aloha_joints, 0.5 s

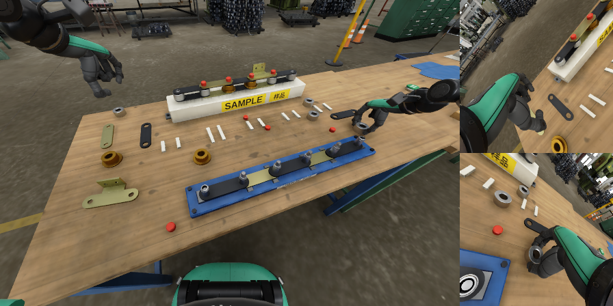R joints 57 70 -41 78 77 -57 -4, 596 -483 19, 1 0 -100, 100 10 1, 35, tips 15 21 124, 23 71 126, 6 71 125, -9 40 59, -21 40 54. L joints 110 72 -82 109 76 -76 38, 549 304 184, 1 1 -100, -100 0 -1, 29, tips 16 -16 107, 16 -77 107, 6 -43 74, -10 -40 66, -21 -39 60. Torso joints 199. Base. Head 0 40. Camera 162 0 391, 64 0 -77, 0 -100 0
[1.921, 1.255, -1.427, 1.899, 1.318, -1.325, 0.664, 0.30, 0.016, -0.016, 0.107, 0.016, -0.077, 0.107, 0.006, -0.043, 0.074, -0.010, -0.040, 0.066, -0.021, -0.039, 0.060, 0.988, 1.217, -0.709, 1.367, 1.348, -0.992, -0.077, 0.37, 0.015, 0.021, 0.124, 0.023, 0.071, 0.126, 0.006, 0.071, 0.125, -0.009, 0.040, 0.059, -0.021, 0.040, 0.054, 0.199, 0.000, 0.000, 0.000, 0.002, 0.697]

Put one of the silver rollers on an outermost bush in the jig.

[1.921, 1.257, -1.427, 1.901, 1.319, -1.325, 0.664, 0.30, 0.016, -0.016, 0.107, 0.016, -0.077, 0.107, 0.006, -0.043, 0.073, -0.010, -0.040, 0.066, -0.021, -0.039, 0.060, 1.021, 1.258, -0.679, 1.431, 1.370, -1.068, -0.062, 0.21, 0.016, 0.036, 0.121, 0.022, 0.063, 0.124, 0.006, 0.064, 0.123, -0.010, 0.041, 0.057, -0.021, 0.041, 0.051, 0.199, 0.000, 0.000, 0.000, 0.001, 0.697]
